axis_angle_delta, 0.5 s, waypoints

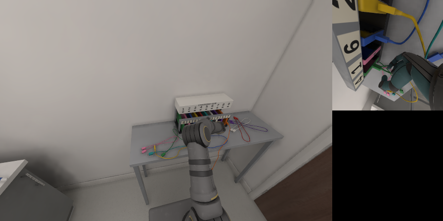R 528 -108 928, 52 86 -1, -1 0 -100, 12, tips 14 22 90, 14 57 92, 5 36 62. Base. Camera 26 140 1503, 79 -17 -59, -21 -98 0

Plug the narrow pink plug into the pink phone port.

position: -3.8 -0.2 5.9; rotation: 0.53 0.16 0.84 0.1; gripper: 1.2; thumb: 0.0 0.0 0.0; index: -0.1 0.0 0.0; middle: 0.0 0.0 0.0
base: 0.0 0.0 0.0
